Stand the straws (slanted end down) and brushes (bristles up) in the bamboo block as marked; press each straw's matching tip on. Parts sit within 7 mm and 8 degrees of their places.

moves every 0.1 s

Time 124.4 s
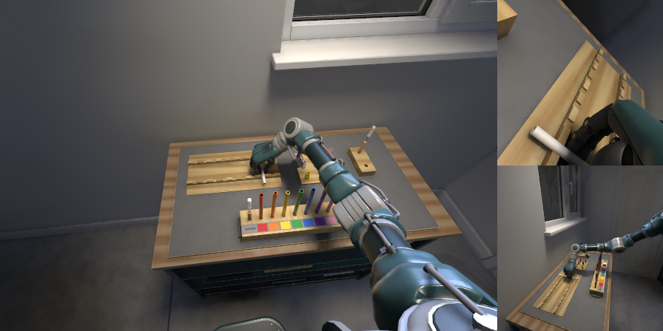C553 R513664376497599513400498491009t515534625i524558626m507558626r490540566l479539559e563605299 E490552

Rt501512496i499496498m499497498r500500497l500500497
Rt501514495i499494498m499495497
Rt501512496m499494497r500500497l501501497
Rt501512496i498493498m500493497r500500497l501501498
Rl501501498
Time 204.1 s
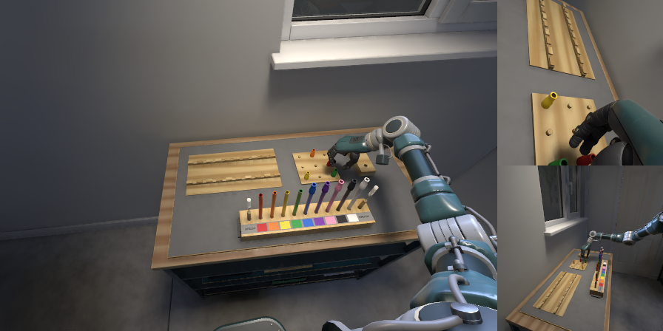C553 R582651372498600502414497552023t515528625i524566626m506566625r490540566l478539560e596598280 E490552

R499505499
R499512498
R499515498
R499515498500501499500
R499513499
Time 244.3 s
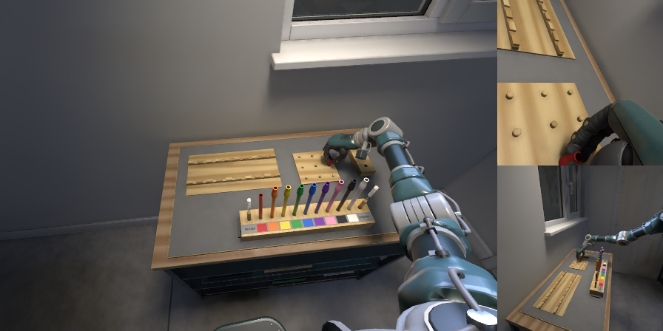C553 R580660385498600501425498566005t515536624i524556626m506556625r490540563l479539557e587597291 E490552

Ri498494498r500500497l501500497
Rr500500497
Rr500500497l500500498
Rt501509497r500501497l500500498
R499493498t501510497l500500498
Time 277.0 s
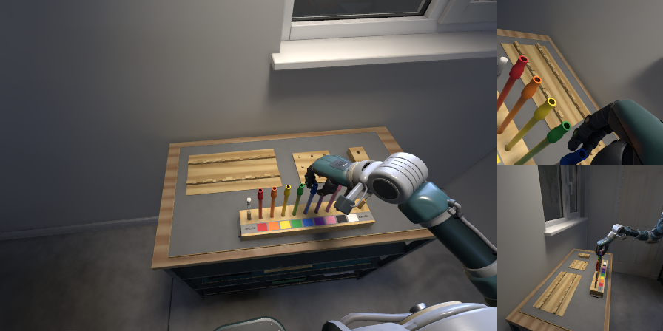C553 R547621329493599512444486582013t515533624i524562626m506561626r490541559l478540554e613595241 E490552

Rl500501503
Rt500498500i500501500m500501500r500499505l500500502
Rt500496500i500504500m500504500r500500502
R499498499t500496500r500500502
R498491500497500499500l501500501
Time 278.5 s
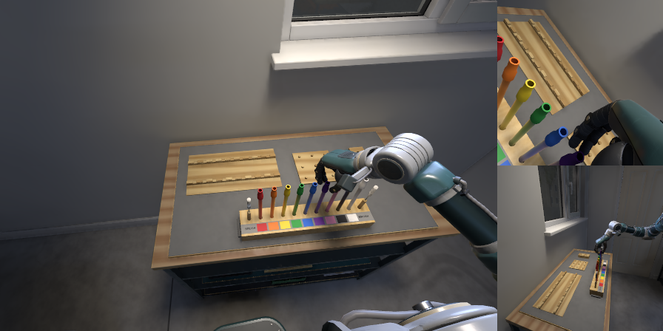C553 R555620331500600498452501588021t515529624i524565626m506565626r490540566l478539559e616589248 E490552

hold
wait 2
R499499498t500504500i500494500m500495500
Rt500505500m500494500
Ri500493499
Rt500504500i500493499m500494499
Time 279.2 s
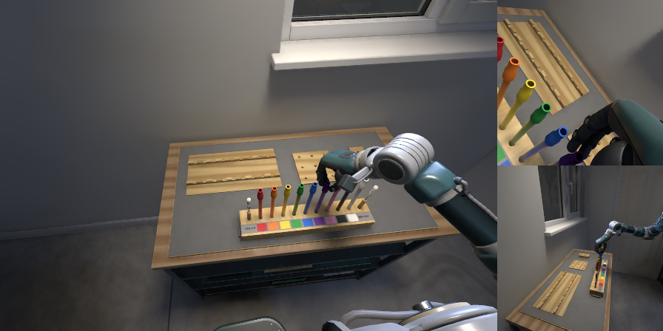C553 R555620331500600499452501588010t515534624i524558625m506559626r490540566l478539559e616589248 E490552

R499500499t500504500i500494500m500494500
Rt500504500m500495500
Rt500502499i499500499m500499499
Rt501507498i499498499m500498498r500500499l501500499
Rt501511496i498496498m499496497r500500497l501500497
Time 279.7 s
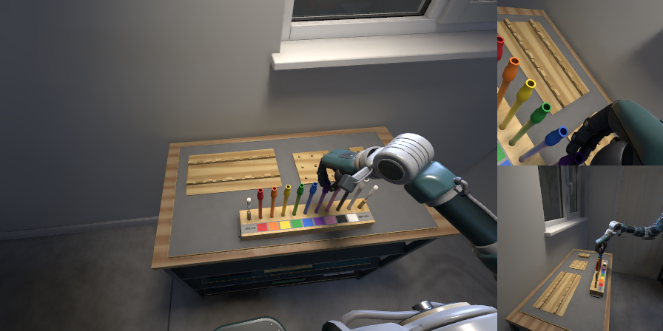C553 R555620331500600499452501588006t515535624i524555625m507557625r490540566l479539559e616589248 E490552

Rt501512496i499494498m499494497
Rt501512496r500500497l501500497
Ri499494498r500500497l501501498
Rl501501498
R499499498503500502500m500494497r500500497l500500498
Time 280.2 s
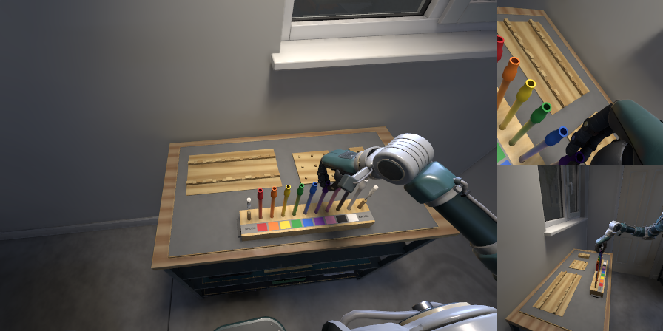C553 R555620331500600499452501588004t515537624i524554625m506556625r490540561l479540555e616589248 E490552

R500498496506500503500
R501498495507500503500r500501497l500500498
R501497496508499503500
R501498497506500503500
R501499497503500502500t500510497r500501498l500501499
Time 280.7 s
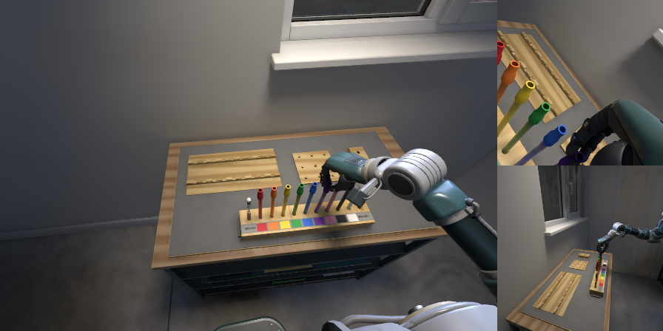C553 R556619330494599511452488587004t515537624i524555625m506556625r490541558l479540552e614594238 E490552

R500500498502500501500
R499500498
R499502498i498494498r500501499l500501499
R499504498
hold
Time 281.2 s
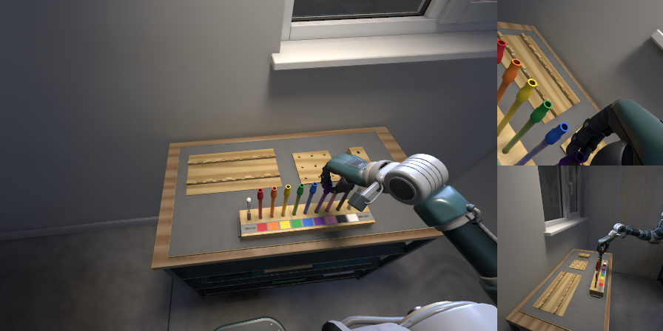C553 R556620330494599512452486587004t515537624i524554625m506556625r490542556l478542551e613595235 E490552

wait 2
R499502500t500508498i499496498m500495498r500501500
Rt500503499i500499499m500498499
Rt500499500i500501500m500501500r500499500
Rt500499500i500501500m500501500r500499500
R499502500t500498500i500502500m500502500
Rt500498500i500503500m500503500
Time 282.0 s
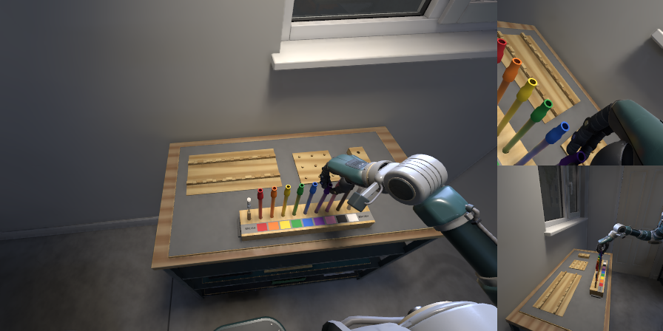C553 R557621330494599512452486587007t514535624i524556625m506558625r490542556l478542551e613595236 E490552

R498500500t500498500
hold
Rt501500500i500503500r500498503l500499501
Rr500499506l501498505
Rl500498504
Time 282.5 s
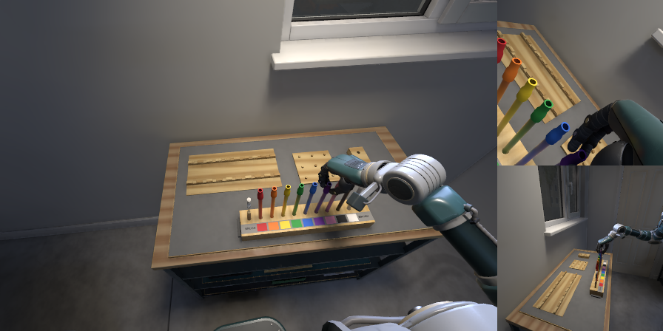C553 R556621330494599512452486587012t515533624i524560625m506561625r491540559l478541553e613595236 E490552

Rr500500503l500500504
Rt500496500i500503500m500503500r500500502l500499504
R499499500i500504500m500504500r500500502l501499504
R499497500
R498489500497500498500r500500502
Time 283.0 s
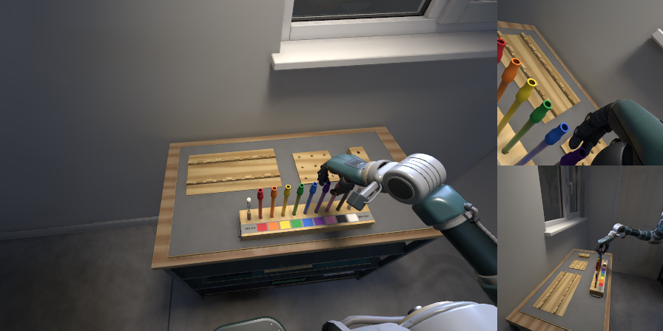C553 R556621330494599512452486587020t515530624i524564625m506564625r491540564l479539559e613595236 E490552

R500481501493500497500r499500502
R511480505491500496500
R521487507491500496500r500500501
R520499506494500497500
R512511503
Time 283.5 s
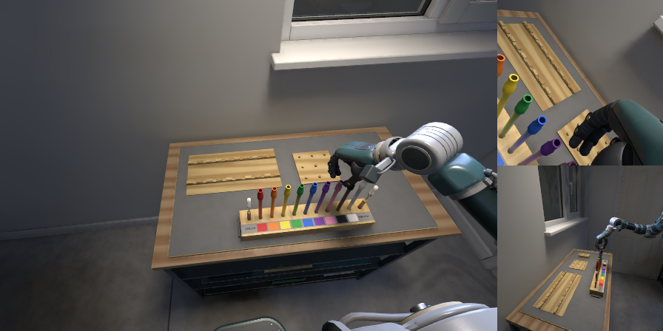C553 R563614332499600499452501588021t515529624i524565625m506565625r490540566l479539559e618585245 E490552

R505516500
R501514499500500500500
R499508499
hold
hold
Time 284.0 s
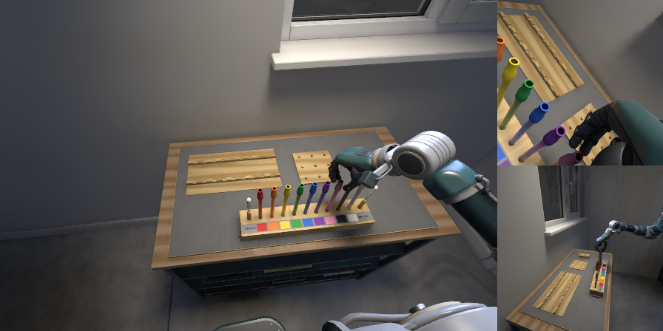C553 R565620333500600498452501588021t515529624i524565625m506565625r490540566l479539559e618587244 E490552

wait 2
R499500498t500502500i500498500m500498500
Rt500504500i500495500m500495500
hold
Rt500503500i500495500m500495500
Rt500503500i500495500m500495500
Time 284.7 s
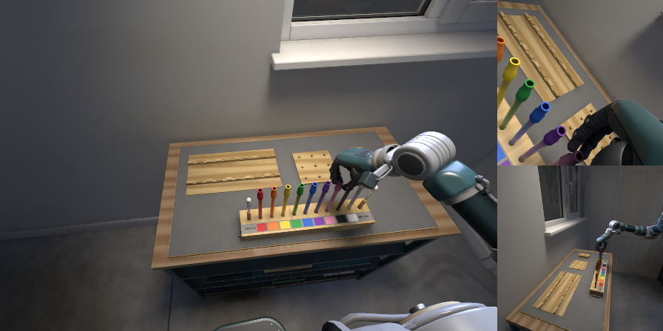C553 R565620332500600498452501588011t515533624i524559625m506559625r490540566l479539559e618587243 E490552

Rt500503500i500495500m500495500
Rt500503500i500495500m500495500
Rt500499500i500494500m500499500
Rt500504499i499498499m500498499
Rt501509497i499498498m500497498r500500498l500501498
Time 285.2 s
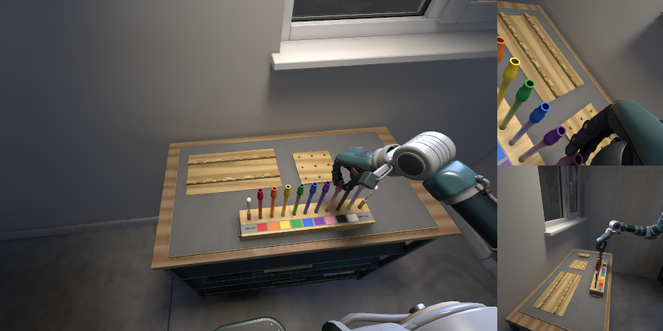C553 R565620333500600498452501588006t515534624i524554626m506555625r490540566l479539559e618587243 E490552

Rt501512496i499498498m500496497r500500497l501500497
Rt501509497m500497498l501500497
Ri499496499m500495498r500500497l501500497
R499498498503500501500r500500497
R499497497506500502500l500500498
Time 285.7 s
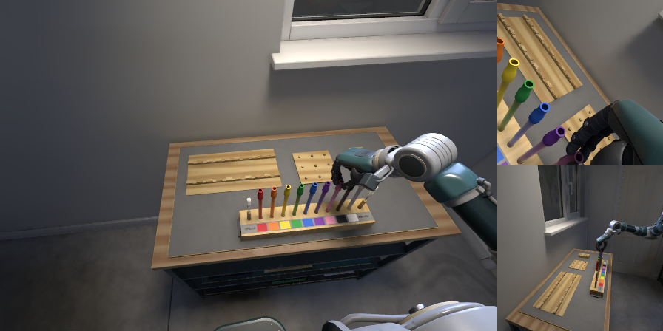C553 R565620332499600501452498588005t515536624i524555625m507556625r491540561l479539555e617588242 E490552

R500498495507500503500t500508498i499495498r500500497l500500498
R501498495507500503500t500509498l500500498
R501498496506500502500r500501497l500501498
R500499498504500501500
R500500498502500501500t501509497m499494497l500501499
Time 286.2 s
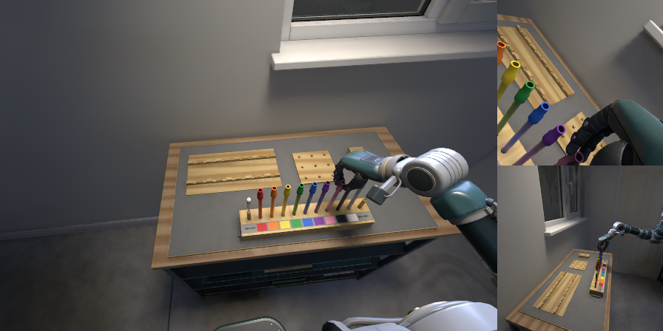C553 R566619331495599511452488587004t515536624i524555625m507556626r491541557l479540552e614594234 E490552

R499500498r499501499l500501499
R499501498t501510497
R499503498
R499503498i498495498r500501499l500501499
R499501499501500500500
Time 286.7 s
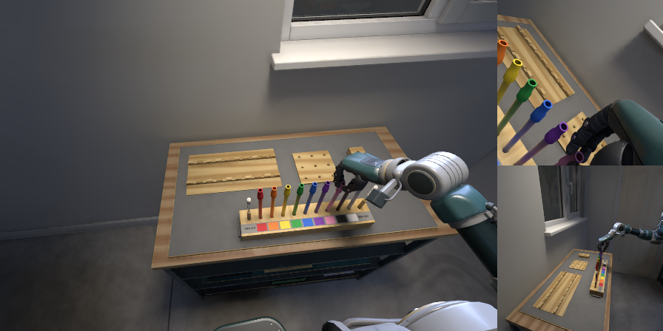C553 R566620331495599511452487587004t515536624i524555625m506555625r490542556l478541551e613594233 E490552

Rt501510497m500493497r500502499
hold
Rt501508498i499495499m500495498r500501500
R499501499t500503499i500498499m500498499r500499500
Rt500499500i500501500m499500500
R499502500t500499500m499501500
Rt500498500i500502500m500502500
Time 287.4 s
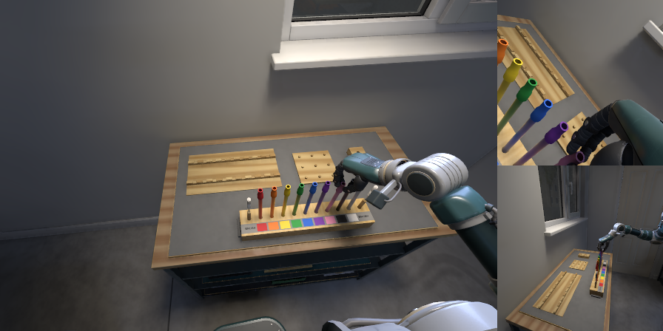C553 R566621331495599512452487587007t515534624i524557625m506557626r490542556l478542550e613595232 E490552

Rt500498500i500503500m500503500
R498499500
R498499500i500503500m500503500r500500501l500499501
R498499500r500499502l501498503
Rr500498506l501498505
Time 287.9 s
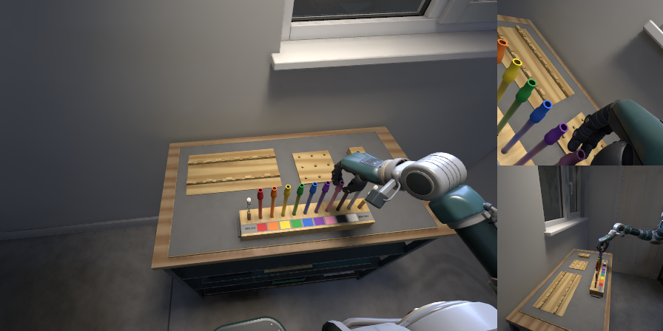C553 R565621331495599512452487587013t515533624i524560625m506561626r490542557l478540552e613595233 E490552

Rr500499504
hold
Rr500500502l500499504
Rt500498500i500503500m500502500
Rt500496500i500504500m500504500r500500502l500500503
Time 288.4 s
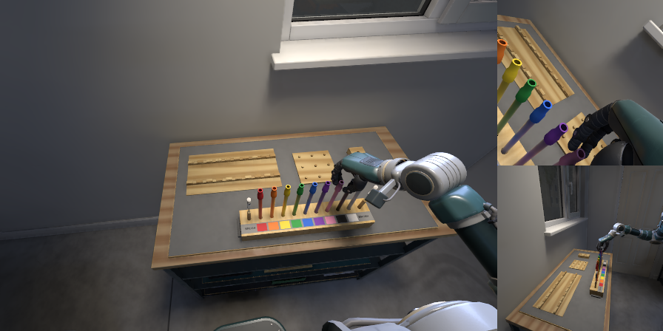C553 R565621331495599512452487587015t515532624i524562625m506562626r490541563l478539558e613595233 E490552

R499498500499500500500r500500502
R499490500497500499500r500500502
R500481501494500497500r500500502
R509480503492500497500r500500502
R521487506491500497500
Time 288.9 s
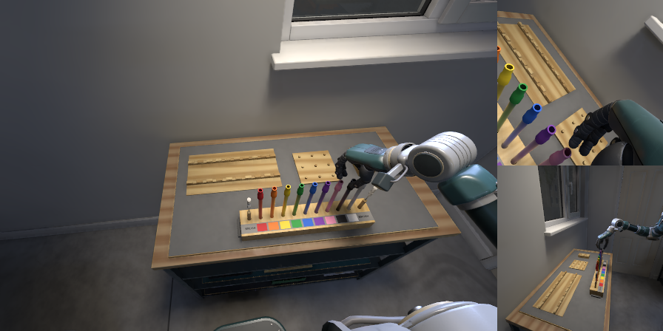C553 R568614332498600503452496588021t515529624i524564625m506565626r490541566l478539559e617589239 E490552

R521499505494500498500
R513510503497500498500
R505516500
R501514499
R499509499
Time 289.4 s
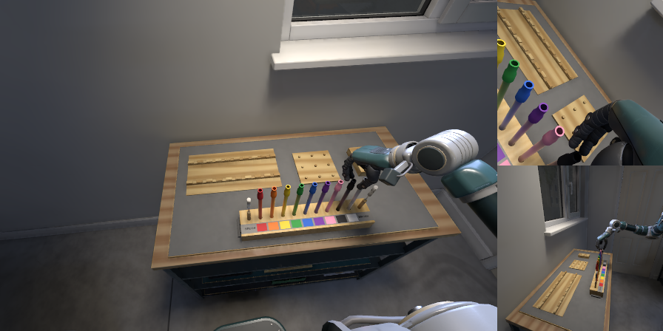C553 R574620333500600498452502588021t515529624i524564625m506565626r490541566l478539559e618587240 E490552

hold
R499500499
hold
Rt500502500i500498500m500497499
Rt500504500i500495500m500494499
Rt500504500m500495500
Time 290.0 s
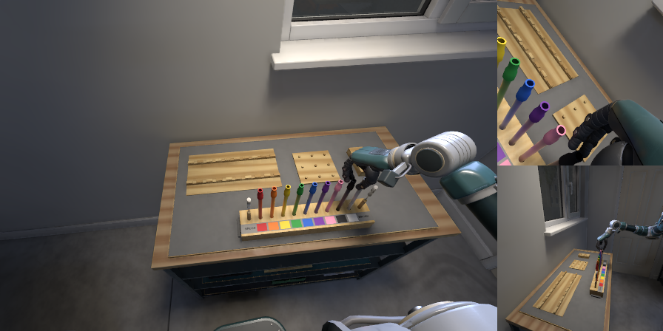C553 R574620333500600498452501588015t515531624i524561625m506561625r490541566l478539559e618587240 E490552

R499499498t500504500i500495500m500496500
Rt500504500i500495500m500496500
Ri500495500m500495500
R499500499t500504500i500494500m500495500
Rt499500500i499499500m501500500
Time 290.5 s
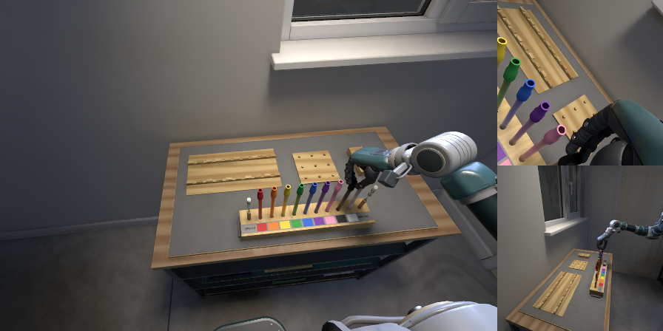C553 R574620333500600498452501588006t515534625i525555626m506555626r490541566l478539559e618587240 E490552

Rt500505499i499498499m500499499r500500499
Rt501510497i498496498m500497498r500500497l501500498
Rt502513495i499494497m499495497
Rt501512496r500500497l501500497
Rt501512496i499493497m500494497r500500497
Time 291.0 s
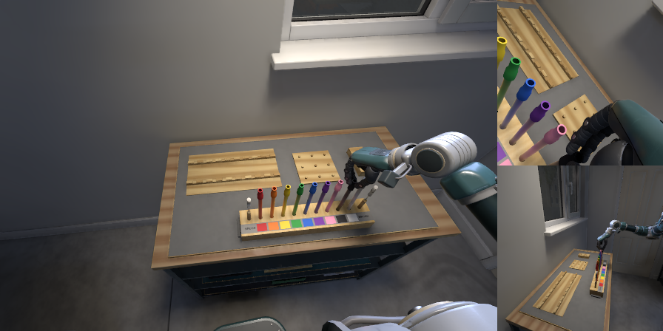C553 R574620333500600498452501588004t515536624i524555625m506555625r490540562l479539557e618587240 E490552

Ri498493498m500494498l500500498
R498499498503500500500r500500497l500500498
R498498497506500499500
R498497496508499498500r500500497l500501498
R498497496508500498500
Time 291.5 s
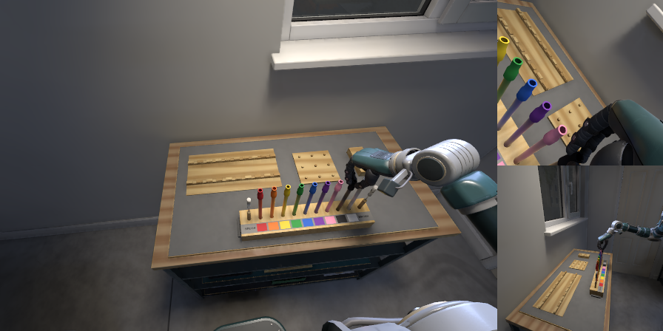C553 R574620333502600507452495587004t515536624i524555626m506555625r491540559l479540553e616590236 E490552

R498498497506500499500r499501498l500501498
R499499497503500499500
R499500498502500499500
R499500498r500501499l500501499
R499501499
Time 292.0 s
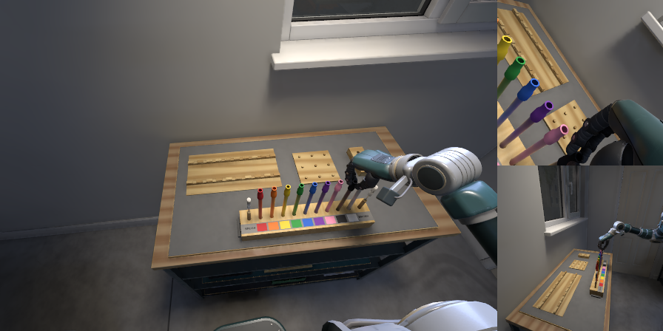C553 R574619332503599512452491587004t515536624i524555626m506555625r490542557l478541552e614593232 E490552

R499503499
Rr500501499
R499501499
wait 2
R499501499t501506499i499496499m500497499
R499502499t500501500i500499500m500499500
R499502500t500499500i500501500m500501500
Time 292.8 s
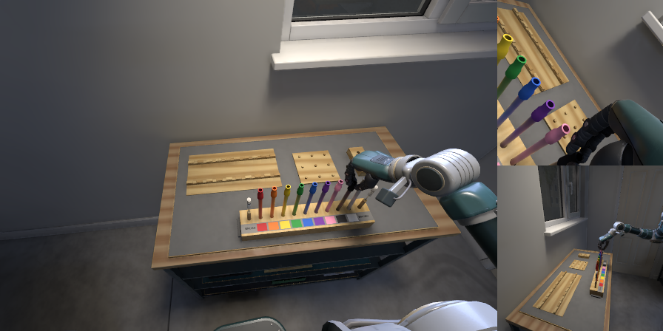C553 R574620332503599512452491587005t515535624i524556626m506555626r490542556l478542551e614593232 E490552

Rt500499500i500502500m500502500
Rt500498500i500502500m500503500
Rt500498500i500503500m500503500
R498500500
Ri500503500m500503500r500499502l500499502
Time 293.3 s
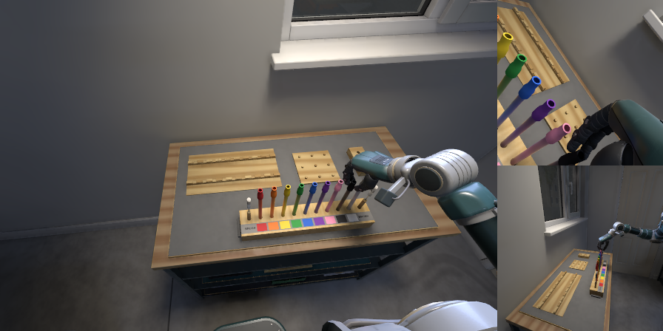C553 R574621332503599512452491587012t515533624i524560626m506559625r490542556l478542551e614593232 E490552

Rr500499504l501498503
R499499500r500497505l501497504
Rr500499506l501499505
hold
Rr500501503l500500503
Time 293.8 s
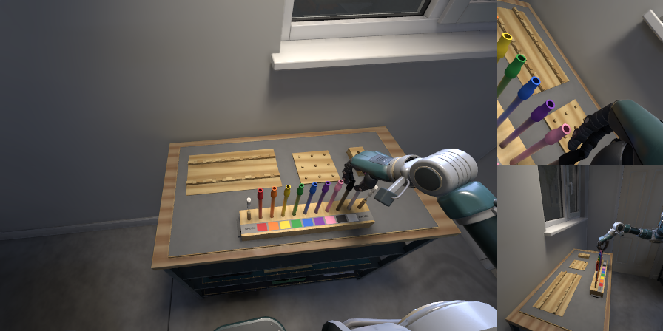C553 R574621332503599512452491587014t515533624i524561626m506561625r490540563l479539557e614593233 E490552

Rr500500502
R498499500498500500500r500500502l500500502
R498498500496500500500
R499498501494500500500
R499498501493500501500
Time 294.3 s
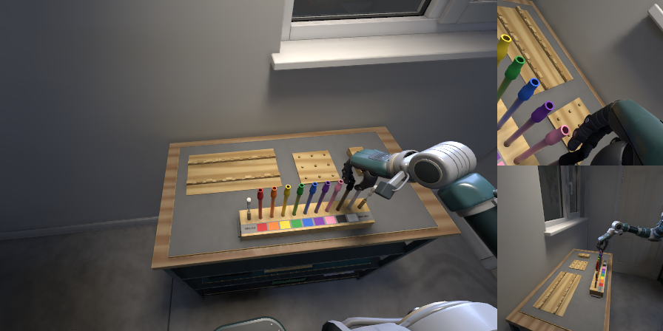C553 R573621333503600505452497588014t515533624i524561626m506561625r490540566l479539560e616591236 E490552

R499498501494500501500
R498498501495500501500
hold
hold
hold
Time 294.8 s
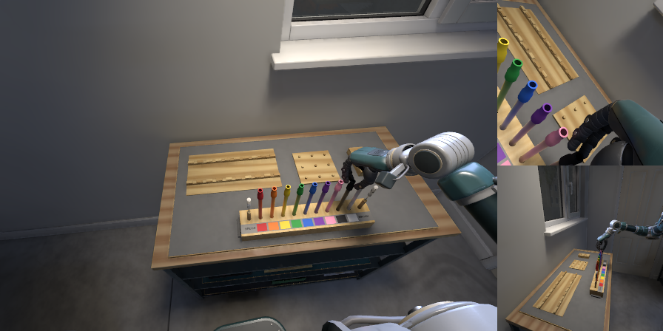C553 R573620333501600499452501588014t515533624i524561626m506561625r490540566l479539560e618587240 E490552

R500499498t500505500i499493499m500495500
hold
Rt500505500i500493500m500495500
Rt500501500i500499500m500499500
Rt501506498i499498499m500498499l500500499
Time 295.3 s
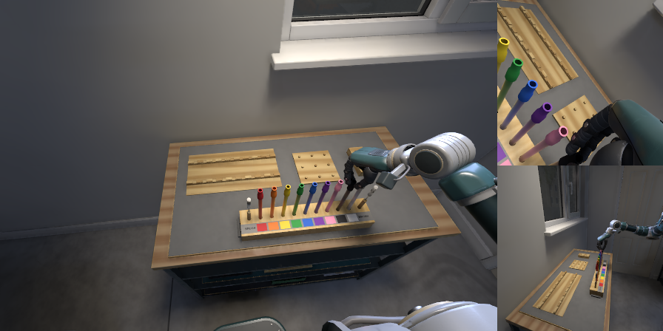C553 R573620333501600499452501588007t515535625i524556626m506557626r490540566l479539560e618588240 E490552

Rt501511496i499496497m500496497r500500497l500500497
Rt502513496i499494498m500494497l501500497
Ri499494498r500500497
Rt501511496i498494498r500500497l501501498
Rm499493497l501500498
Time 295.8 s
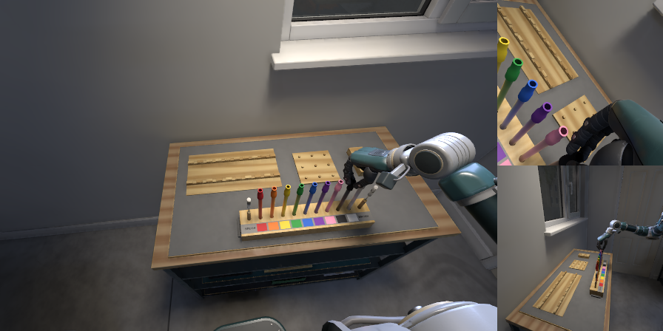C553 R573620333501600499452501588004t515537624i524556625m507557625r490540562l479540556e617588240 E490552

Rr500500497l500500498
Rr500500497l500500498
hold
R500499499501500502500m500495498r500501497l500501498
R502498499502500505500
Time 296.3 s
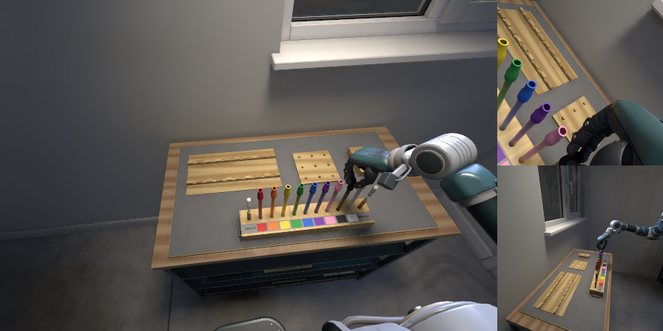C553 R574620333499600500452499588004t515537624i523556625m506556625r491541558l479540553e617588239 E490552

R503498498503500508500
R503498498503500508500t500511497r499501499l500501499
R502499498502500506500
R501499498502500504500
R500499498501500503500m500494497r500501499l500501499
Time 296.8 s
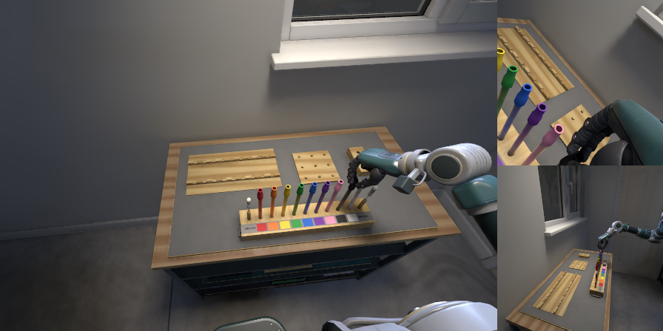C553 R575619333488599505452490587004t515537624i523556625m506557625r490542556l478542552e614593234 E490552

hold
R499501499
R499503499
R499503499
hold
hold
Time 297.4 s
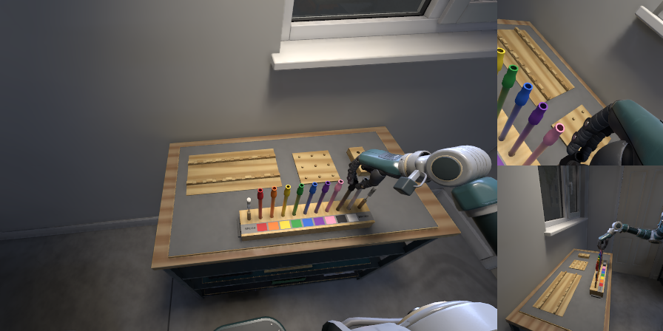C553 R575620333487599505452490587004t515537624i523556625m506557625r490543556l478542551e614594234 E490552

R499501499t500507498i499496499m500496499
R499502499t500501500i500499500m500499500
Rt500499500i500501500m500501500
Rt500498500i500501500m500502500
R499501500t500498500i500502500m500502500
Rt500498500i500503500m500503500
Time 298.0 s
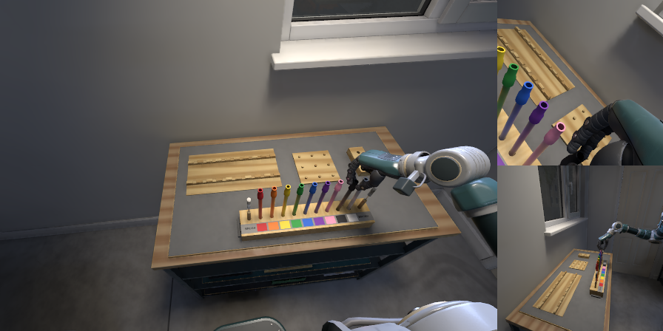C553 R575621333487599504452490587009t515534625i524558626m506559626r490543556l478542551e614594233 E490552

R498499500t500496500i500504500m500504500
R498499500t500497500i500504500r500499502l500499501
Rr500498506l501498505
Rr500499505l500499503
Rr500499503l501498505
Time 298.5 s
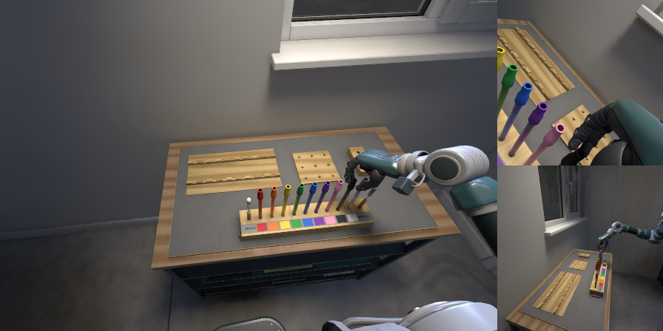C553 R575621333487599504452490587016t515531624i524563626m506563626r490541561l478541555e614594234 E490552

Rr500500502l500500503
Rr500500502l500500502
R498499500499500498500r500500502l500500502
R498499501498500495500r500500502
R497498501497500493500r500500502
